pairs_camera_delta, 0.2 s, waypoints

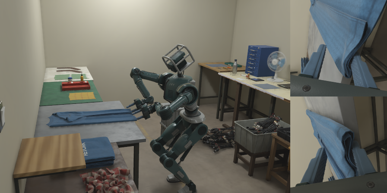R -142 115 2411, -90 40 -15, 33 87 36, 42. L -88 164 2243, -91 38 -14, 32 88 36, 43. Base. Camera 1639, 2 -96 -29

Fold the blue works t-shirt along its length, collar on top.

R: position x=-3 y=+0 z=-1 rotation rx=+0.0 ry=+0.0 rz=+0.2 grip=-3 | L: position x=-2 y=+1 z=+0 grip=-3
